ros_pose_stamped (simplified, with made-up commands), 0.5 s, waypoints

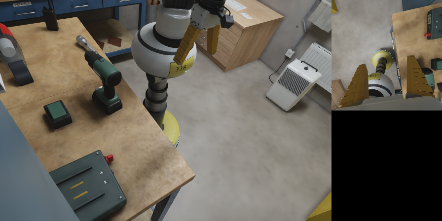R 358 -166 327, 0 0 -100, 0 -100 0, 111. Camera 736 -611 722, -46 46 -76, 56 82 15
pose: {position: {x: 0.3575, y: -0.1658, z: 0.3274}, orientation: {x: 1.000, y: 0.000, z: 0.000, w: 0.000}}
gripper: {position: 0.1110}

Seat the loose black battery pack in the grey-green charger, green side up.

pose: {position: {x: 0.3517, y: -0.1921, z: 0.3274}, orientation: {x: 1.000, y: 0.000, z: 0.000, w: 0.000}}
